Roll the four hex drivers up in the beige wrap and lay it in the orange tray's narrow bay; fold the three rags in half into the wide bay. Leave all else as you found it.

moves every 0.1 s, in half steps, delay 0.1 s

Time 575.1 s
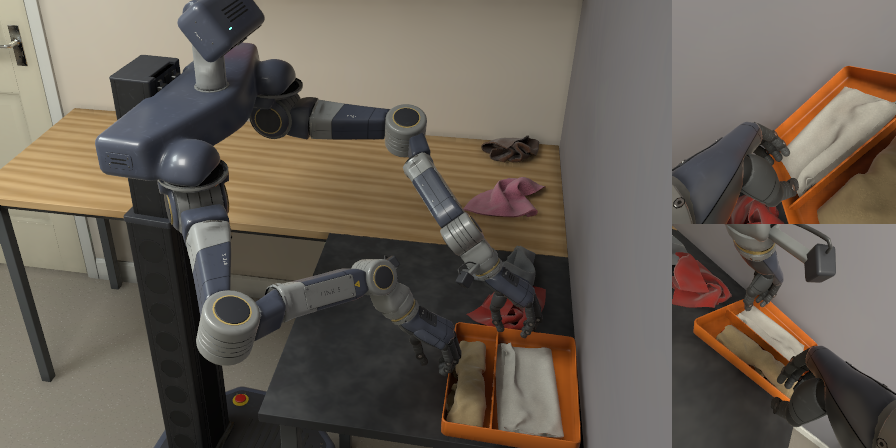C532 R545754527503600500599497488020t515530624i521565625m504565625r487565622l472567609e454694482 L589758557506600498407506535033t515477625i521429625m504429625r488429622l473427609e536682638

hold
L498498502
hold
Ri500501500r500499500l500499500 L498496506t500504500i500496500m500496500r500495500l500496500
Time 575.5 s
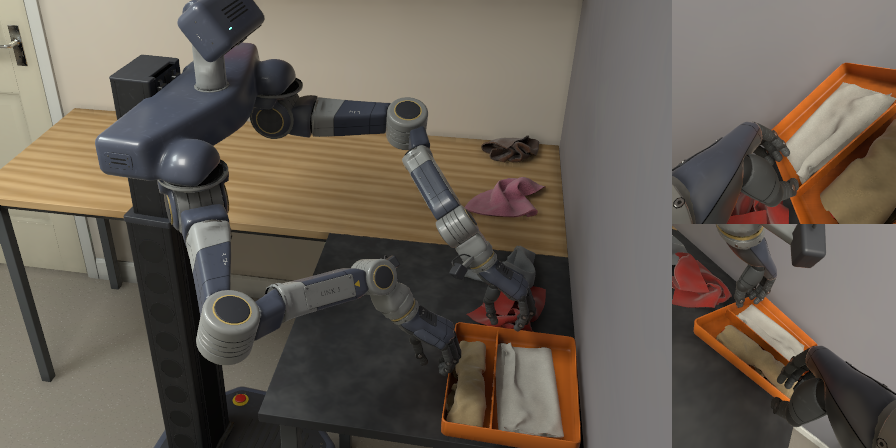C532 R545754527503600500599497488020t515530624i521565625m504565625r487565622l472567609e454694482 L587758560505600498407505537033t515477625i521429625m504429625r488429622l473427609e537681642

R500498506t500504499i500499500m500499500 L498492526500502500500t500508500i500492500m500492500r500491500l500492500
R499500510t499500500 L498486550498504502500
R501500514498502500500t500504499 L495484560t500505500l500496500e503482562
R503498516t501508498i500496499m500498499 L495484562496502504500e501480560
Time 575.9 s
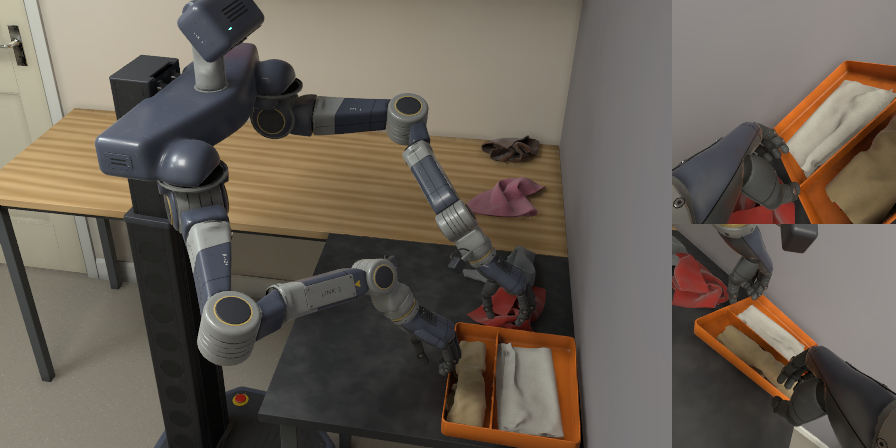C532 R545754527503600500599497488018t515531624i521564625m504564625r487565622l472566609e455694482 L587756565504600497408505538046t515484625i521422625m504422625r488421622l473420609e538680648

R505500516500502500500t500498500i500500501m500500501 L493486560496502504500
R507500519500504500500 L493488562496502504500
R506500523500504500500i500502500m500501500 L491486560496502504500
R506500525500504500500t500498501 L491486562494502504500e487486565
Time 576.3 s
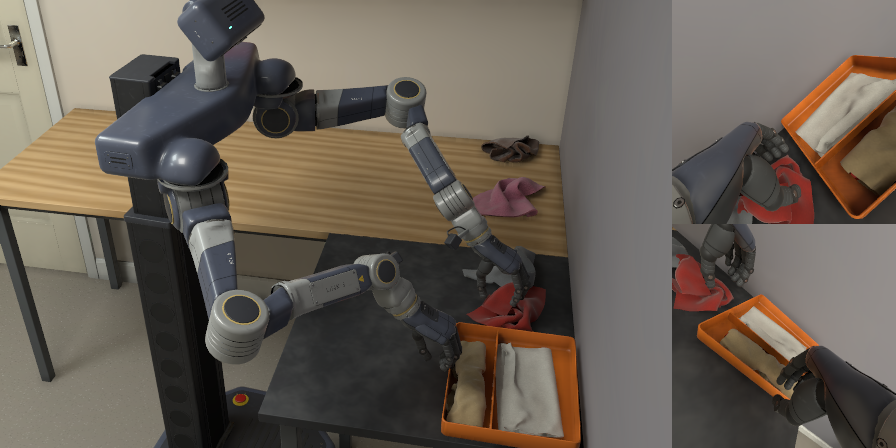C532 R546754531503600500599497485017t515532623i521564626m504564626r487565622l472566609e458695484 L586753578502600494408504539049t515486625i521421625m504421625r488420622l472418609e537676663

R508500527500504500500 L489488561494502506500
R508500527500504500500e529504514 L489490561494502506500
R508500527500504500500e531502516 L489490561494502504500
R510502529500506500500e531504516 L487490561494502504500
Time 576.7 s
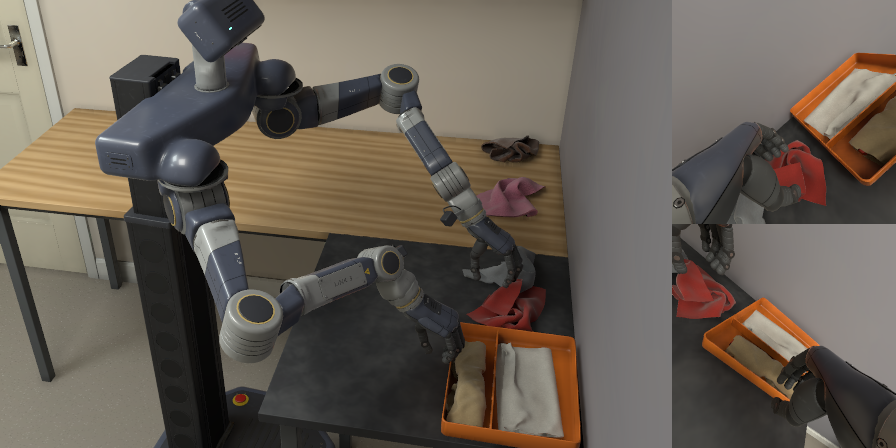C532 R548755536502600500598498482019t515530624i521564625m504564625r487565622l472566609e464697486 L584751591499599489409503541049t515486625i521421625m504421625r488420622l472418609e534674677

R510502531500506500500e533506519 L487492561492502505500
R510502531500504500500e533506521 L487492561492500505500
R511502535500506500500 L485494563492500505500
R515502537500506498500 L483494567490502505500
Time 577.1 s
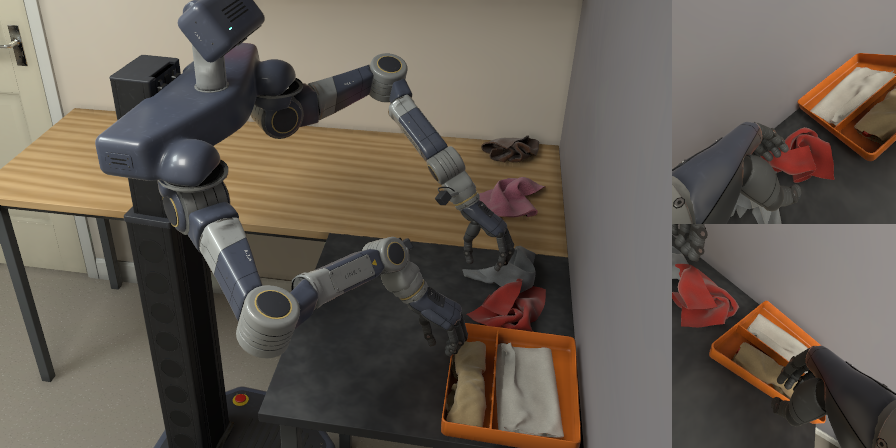C532 R551755543502600500598498479019t515530624i521564625m504564625r487565622l472566609e470698490 L581749604496599483409503541049t515486625i521421625m504421625r488420622l472418609e527672691

R519502544498508498500 L483494571490500505500e455498559
R520504548498508500500 L482494573488500505500e452500556
R524504552500508500500 L480496575487500507500
R526506554500510500500 L478496577487500509500
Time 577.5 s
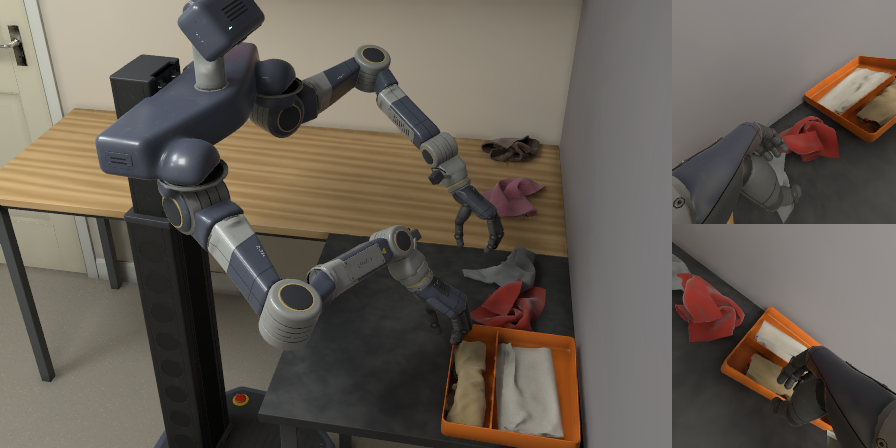C532 R555756552502600499596497473019t515530624i521564625m504564625r487565622l472566609e479699497 L578748619492597475409503541049t515486625i521421625m504421625r488420622l472418609e517672705

R528506558500510500500e552506556 L478496573485502507500
R530506558500510498500e550502558 L477496568483502507500
R530506556500510498500e544502559 L475496562483502507500
R528508552500510500500e539502563 L476496556485500507500
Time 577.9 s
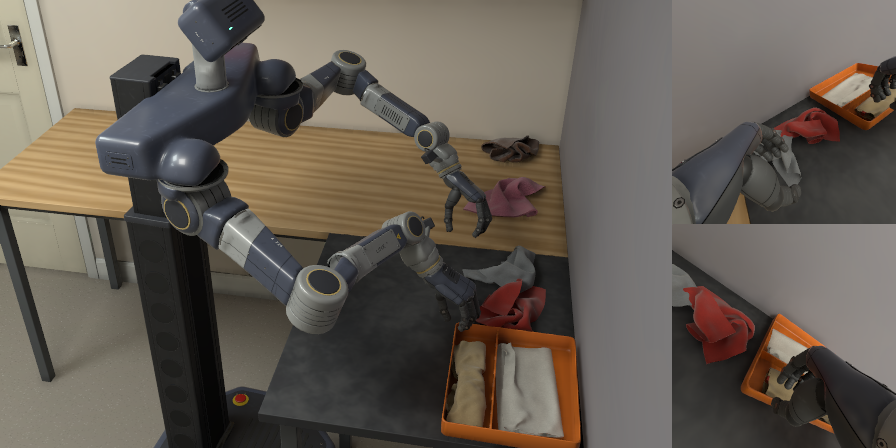C532 R562758565502600499594498466019t515530624i521564625m504564625r487565622l472566609e490701509 L573747635487592464409503541050t515486625i521421625m504421625r488420622l472418610e501681717

R526510550500510500500e533502561 L472498546485500507500
R527510546500510498500e530504560 L471500536485502507500
R527514542500508498500e524504558 L472502528487502507500
R525516540500508500500e520504558 L472502522487500507500
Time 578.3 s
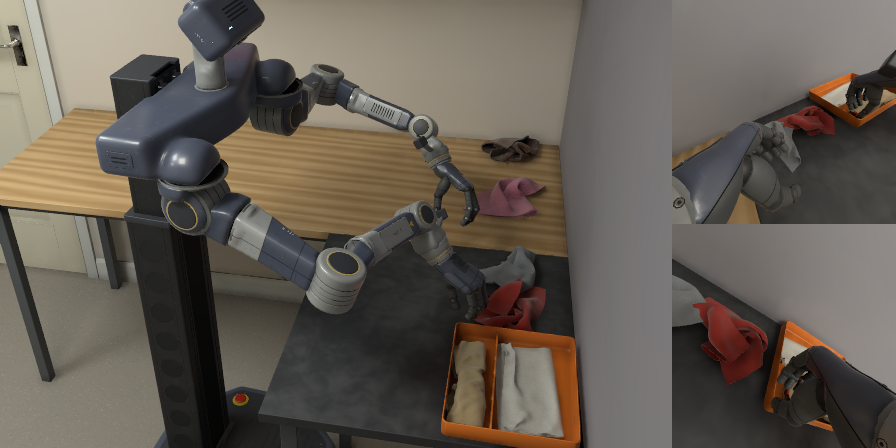C532 R568760577502600499591498459019t515530624i521564625m504564625r487565622l472566609e498701523 L567747646482587454409503541050t515486625i521421625m504421625r488420622l472418609e488691722

R525520536500508500500e518504558 L473506518487500507500
R525526534500506498500e516506559 L473508516485500507500
R527528534500506498500 L473508514485500507500
R524526530500506498500 L473510512488502505500
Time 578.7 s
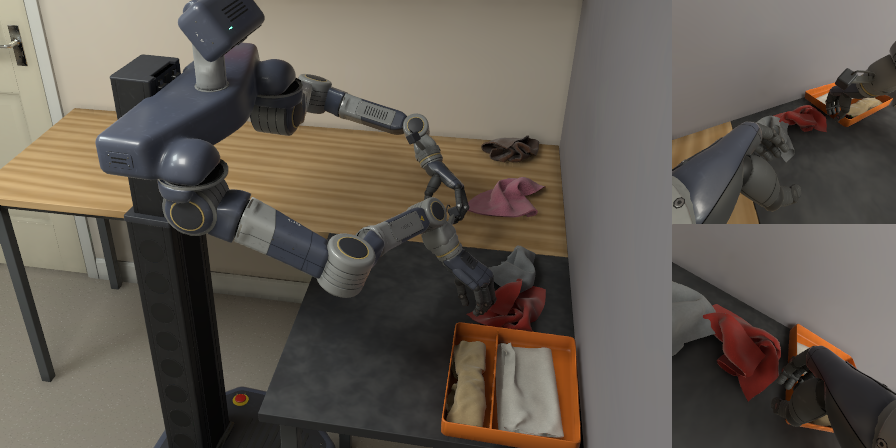C532 R574765585502600498589498454019t515530624i521564625m504564625r487565622l472566609e502702536 L561748650478580445409503541050t515486625i521421625m504421625r488420622l472418610e480697723

R513516517500504498500 L483506507
R504504504 L494500502498500502500
hold
hold
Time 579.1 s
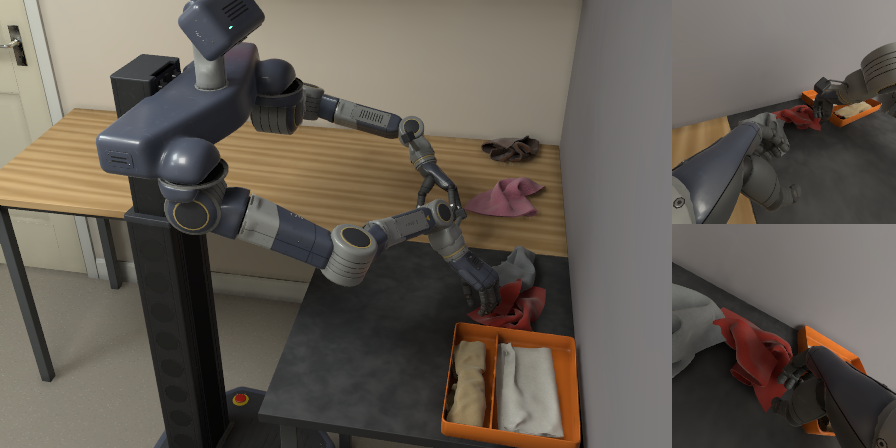C532 R578769590502600498587497451019t515530624i521564625m504564625r487565622l472566609e503703544 L558749652475576440409503541050t515486625i521421625m504421625r488420622l472418609e476701723

hold
hold
R496498498 L496500498
L496500496
R496500496
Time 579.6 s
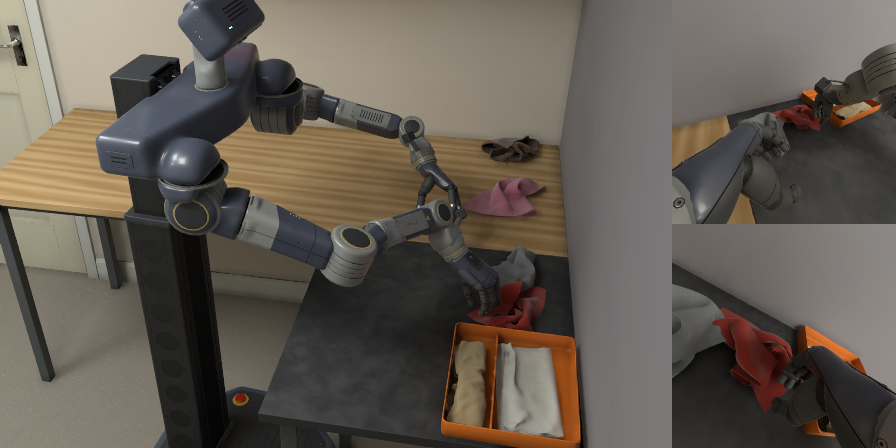C532 R578769590503600498587497451019t515530624i521564625m504564625r487565622l472566609e503703544 L558749652475576440409503541050t515486625i521421625m504421625r488420622l472418609e476701723

L498498496
hold
hold
R498506498
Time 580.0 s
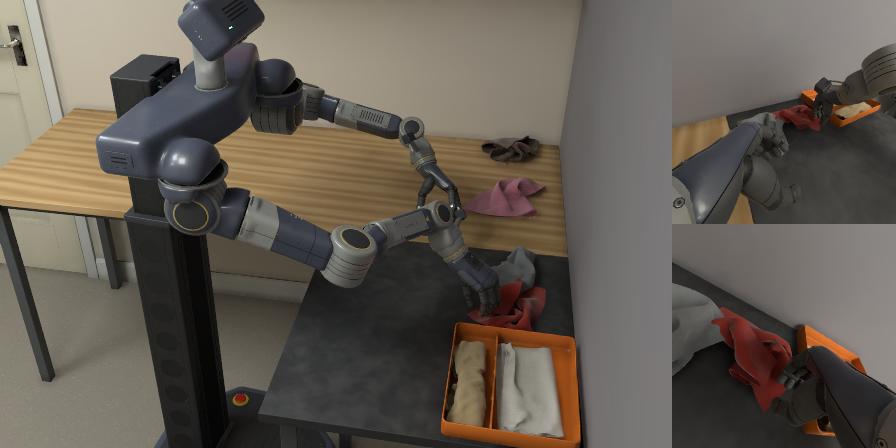C532 R578769589503600498587497451019t515530624i521564625m504564625r487565622l472566609e503703544 L558749651475576440409503541050t515486625i521421625m504421625r488420622l472418609e476701723

R498512498
R498516498
R500516498
R498516500
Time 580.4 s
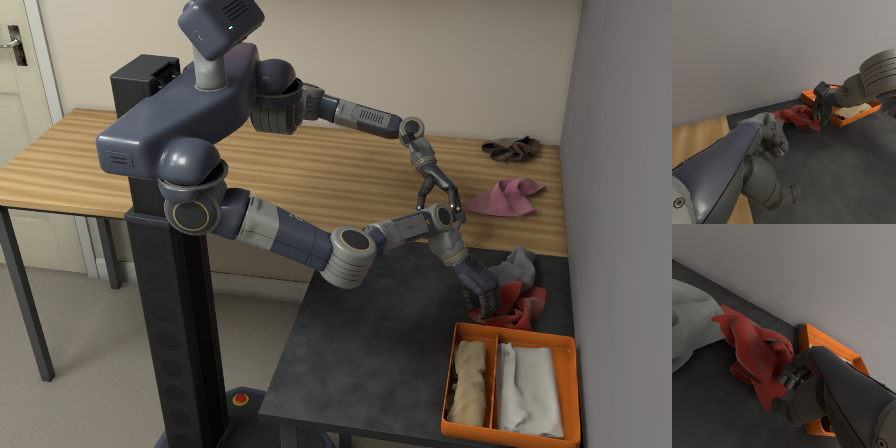C532 R578772589502600498587497451019t515530624i521564625m504564625r487565622l472566609e502705544 L558749651475576440409503541050t515486625i521421625m504421625r488420622l472418609e476701723

R498514500
R498514498
R498512498
R496508498
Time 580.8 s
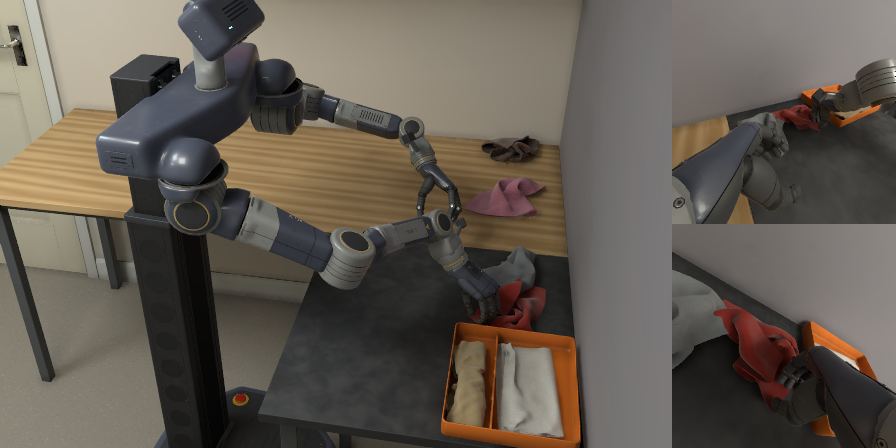C532 R578776589502600498587497451019t515530624i521564625m504564625r487565622l472566609e502706546 L558749651475576440409503541050t515486625i521421625m504421625r488420622l472418609e476701723

hold
hold
R498504498
Rt500503500i500497500m500497500r500496500l500495500
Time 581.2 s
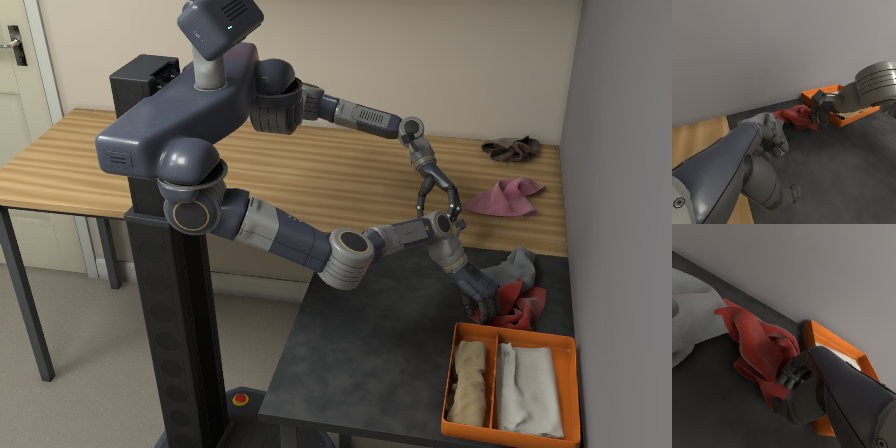C532 R578776589503600498587497451019t515530624i521564625m504564625r487565622l472566609e502707546 L558749651475576440409503541050t515486625i521421625m504421625r488420622l472418610e476701723

Rt500505500m500496500r500495500
Ri500497500m500496500r500495500l501494500
Rt500504500i500496500m500496500r500495500l501494500
Rt500504500m500496500r500495500l500494500
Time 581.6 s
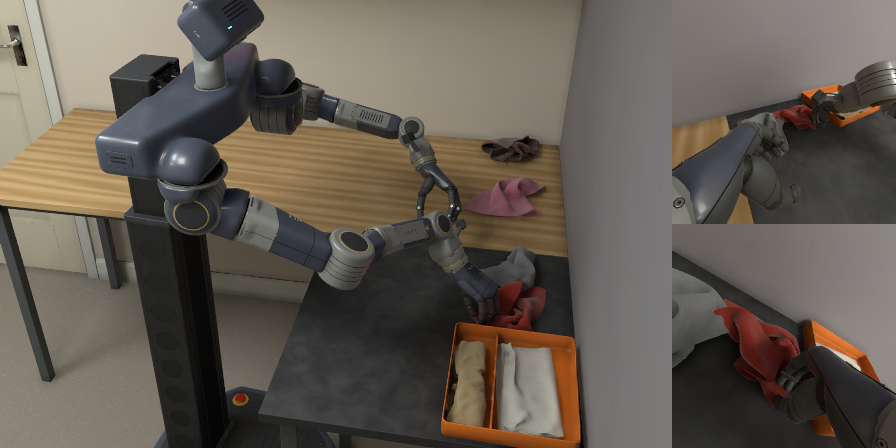C532 R579776589503600498587497451011t515535624i521561625m504560625r487559622l472560609e502707546 L558749651475576440409503541050t515486625i521421625m504421625r488420622l472418610e476701723

Rt500504500i500496500m500496500r500495500l500495500
Rt500504500i500496500m500496500r500494500l500494500
Rt500504500i500496500m500496500r500494500l500494500
Rt500504500i500496500m500496500r500494500
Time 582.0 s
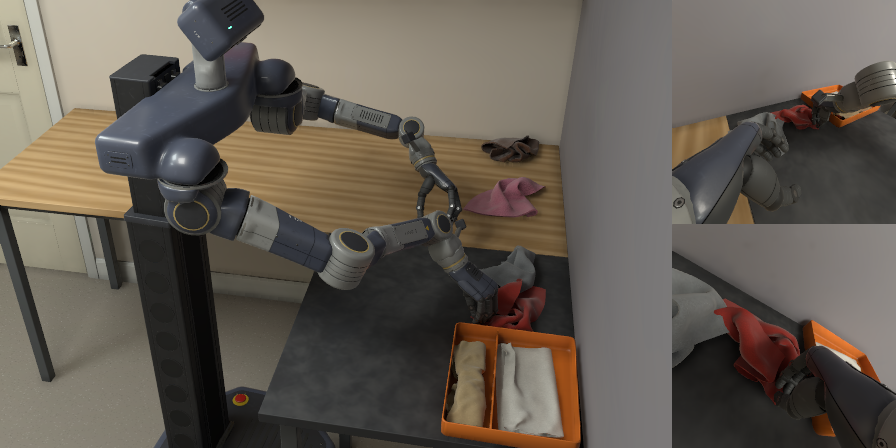C532 R579776589503600498587497451001t515539624i521556625m504555625r487552622l472553610e502707546 L558749651475576440409503541050t515486625i521421625m504421625r488420622l472418609e476701723

Rt500504500i500496500m500495500
Rt500504500i500496500m500495500
Rt501504500i500495500m500495500
Rt501505500i500494499
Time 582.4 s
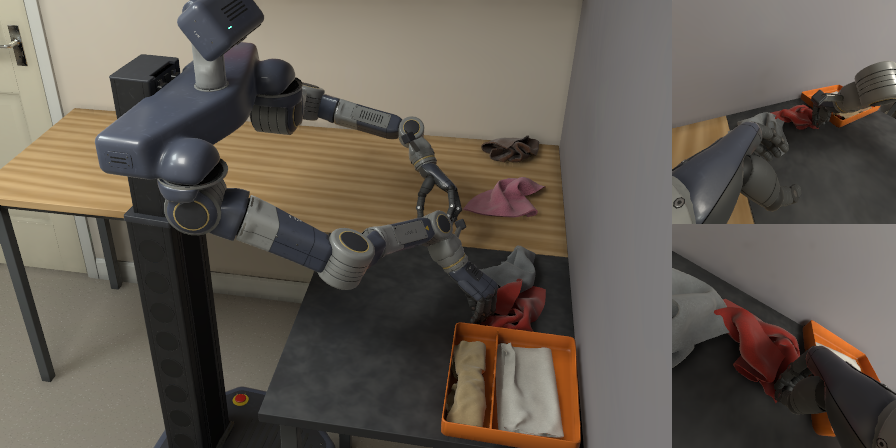C532 R579776589503600498587497451000t514542625i521553626m504550626r487548622l472549609e502707546 L558749651475576440409503541050t515486625i521421625m504421625r488420622l472418609e476701723

Rt501504498i500496498m500499499
Rt502513495i499492497m500496498
Rt502523492i499487495m501493497
Rt503525491i499487495m501492497
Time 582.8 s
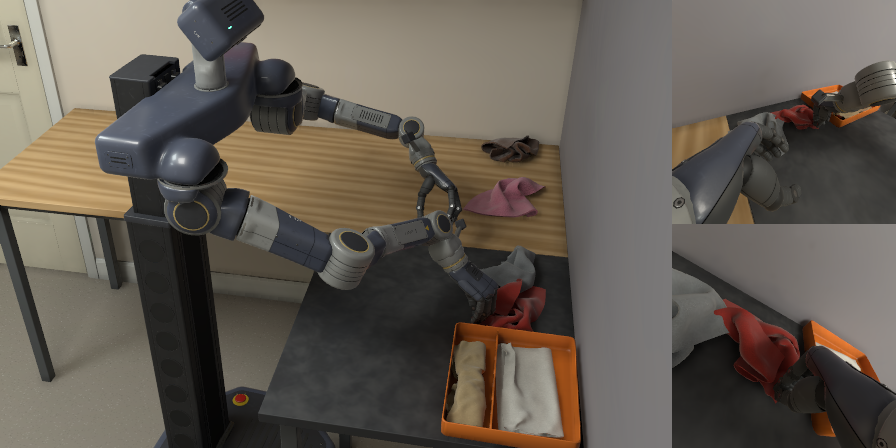C532 R579776589503600498587497451000t514542625i521550625m504548625r487547622l472549609e502706546 L558749651475576440409503541050t515486625i521421625m504421625r488420622l472418609e476701723

hold
Rt503524491
hold
hold
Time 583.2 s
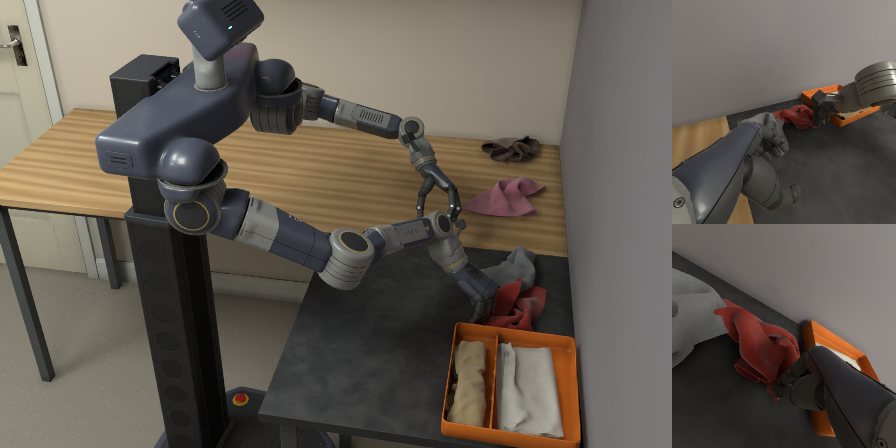C532 R579776589503600498587497451000t515545625i524549625m504547626r487547622l472549609e502707546 L558749651475576440409503541050t515486625i521421625m504421625r488420622l472418610e476701723

hold
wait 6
R494490500
R492476499
R492466499r500499500
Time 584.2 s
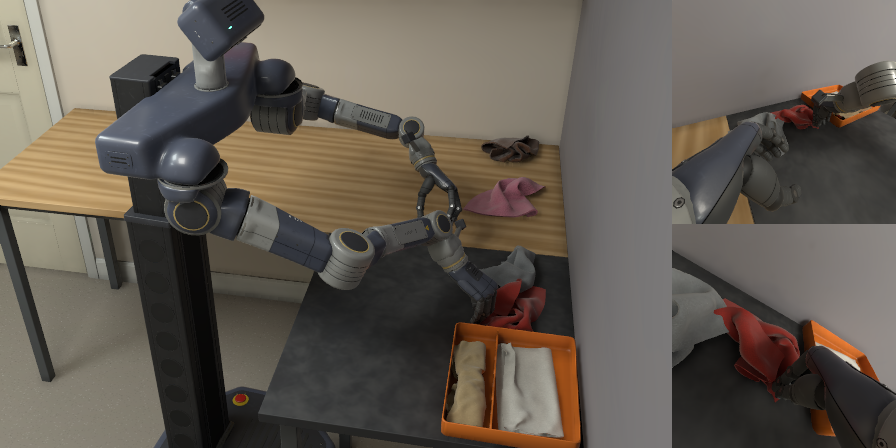C532 R578775589502600498587497451000t515545625i524549625m504547626r487547622l472549609e502706546 L558749651475576440409503541050t515486625i521421625m504421625r488420622l472418609e476701723

R490462501e505482488
R488458503e507478488 L496498500
R488456501t500498499i497501500m500503499r500504500l500503500e505480488
R488452499e505480488
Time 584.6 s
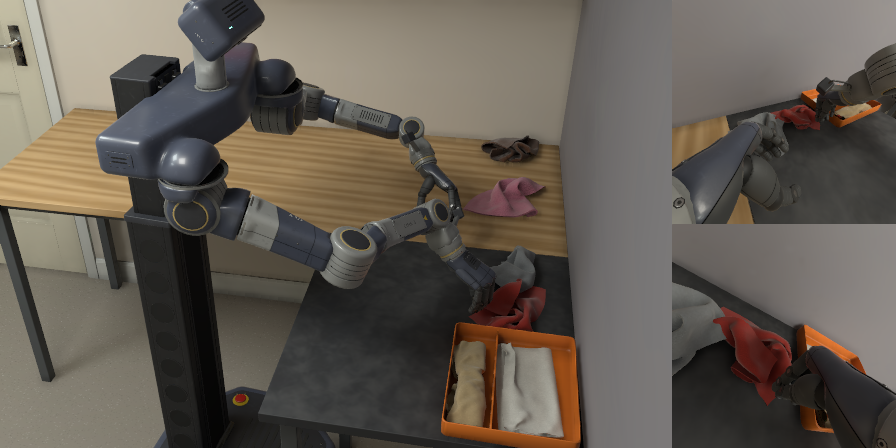C532 R577768590503600498587497451000t515545625i524549625m504547626r487547622l472549609e503703542 L558749651475576440409503541050t515486625i521421625m504421625r488420622l472418609e476701723

R486450501500498500500l500503500
R484448499500496500500
R484446499t501504499i499500500
R484444499500498498500t502505499
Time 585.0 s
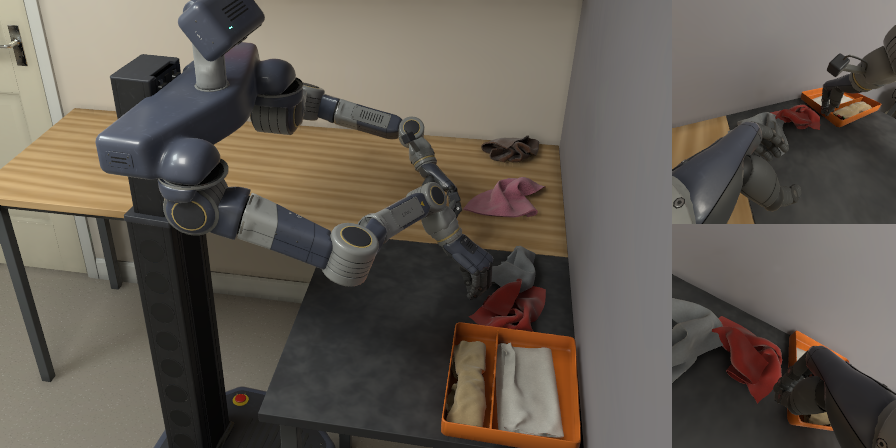C532 R574757590503600498588497452000t514541625i521549625m504550625r487551622l472553609e503699538 L558749651475576440409503541050t515486625i521421625m504421625r488420622l472418609e476701723

R484446501498496498500t502506499m500499500
R482448501498496498500t501504499i501499500e503474486
R482452499500496500500i501499500m500499500e503474486
R482452499500496500500t501503499e503478490
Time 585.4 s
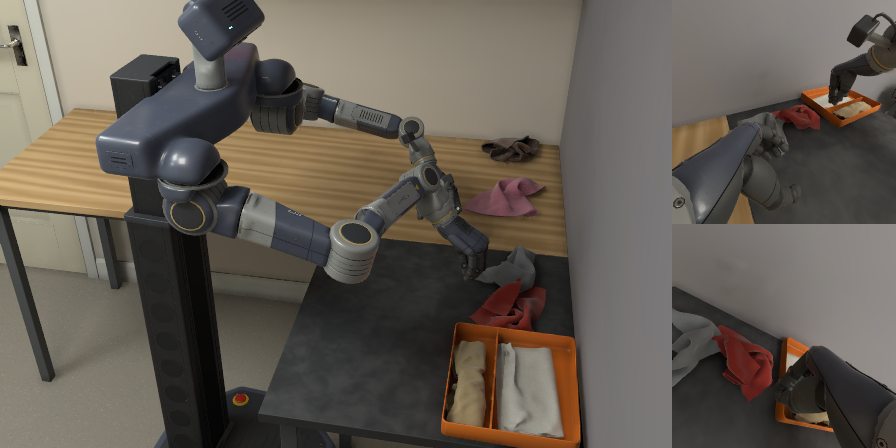C532 R571745590505600498589495454000t514542625i521551626m504550625r487551622l472553609e504694535 L558749651475576440409503541050t515486625i521421625m504421625r488420622l472418609e476701723

R482454499498496498500e501480490
R480456498498496498500
R480456498500496498500
R480456496500496498500
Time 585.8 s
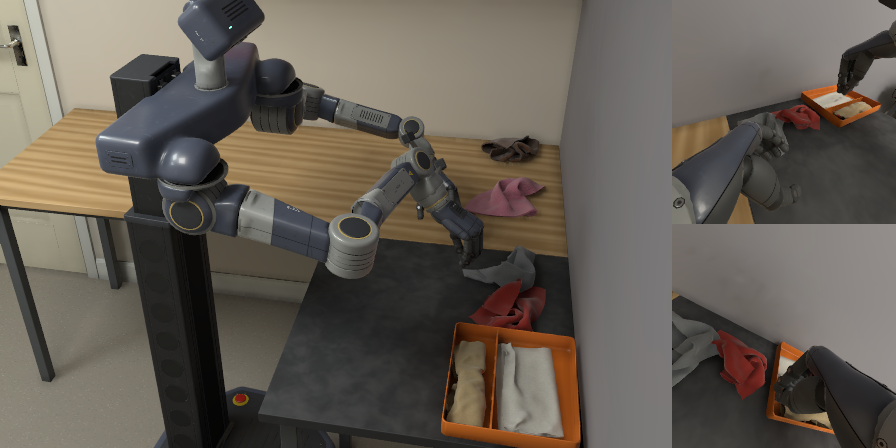C532 R567735590506600497590493457000t514542625i522551626m504550626r487551622l472553609e504690532 L558749651475576440409503541050t515486625i521421625m504421625r488420622l472418609e476701723

R478456496498496498500
R478458496498496498500
R476458498500494498500e499478488
R476460498e499476488
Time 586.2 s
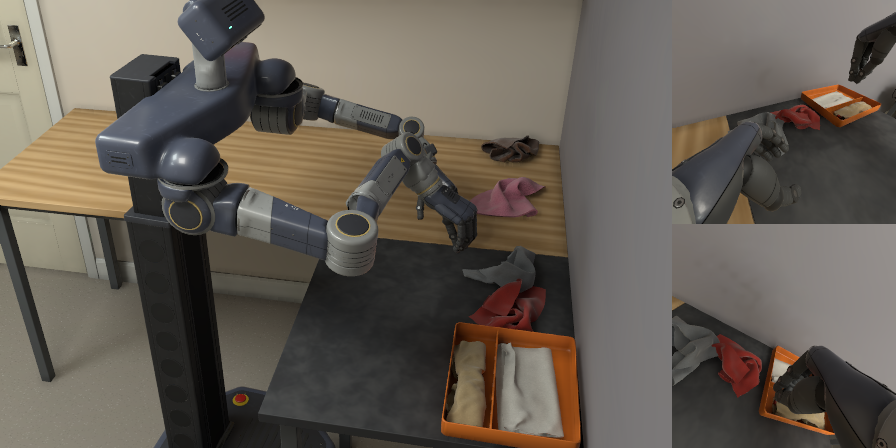C532 R563726589508600496591491460000t514542625i522551626m504550626r487551622l472553609e504686530 L558749651475576440409503541050t515486625i521421625m504421625r488420622l472418609e476701723

R474460496498496498500i499499499
R474460496498494498500
R472460496
R470462494500496498500
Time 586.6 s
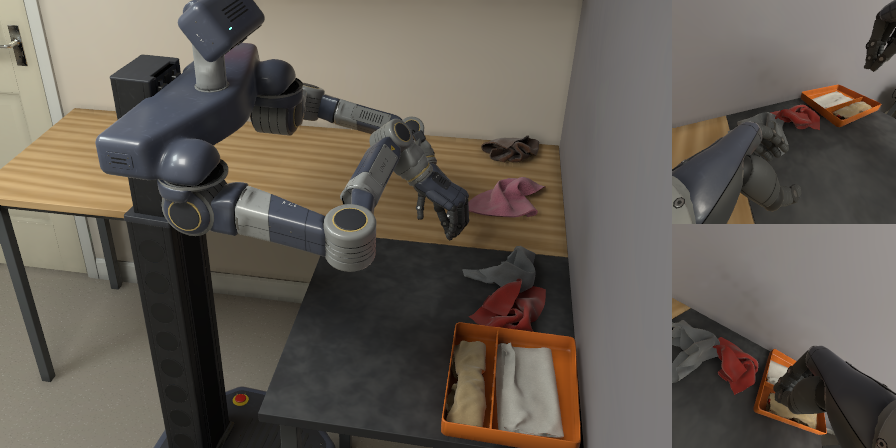C532 R558717589510599496593490464000t513541625i521549625m504550625r487551622l472553609e503682527 L558749651475576440409503541050t515486625i521421625m504421625r488420622l472418610e476701723

R468464494498494498500
R464464493i501501500
R462464493500496498500e497482488
R458466493500496498500t501503499i501502500e493480483
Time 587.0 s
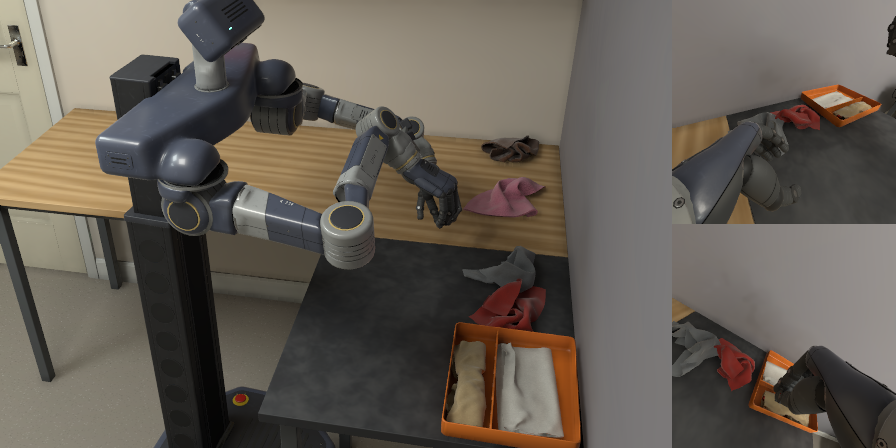C532 R552709588511599496594488467000t513541625i521549625m504550625r487551622l472553609e503679524 L558749651475576440409503541050t515486625i521421625m504421625r488420622l472418609e476701723

R456466493498496498500t501502499e493466485
R457466491498496498500e489454481
R459470491500496500500t501503499e487456481
R472482494500496500500e491472489
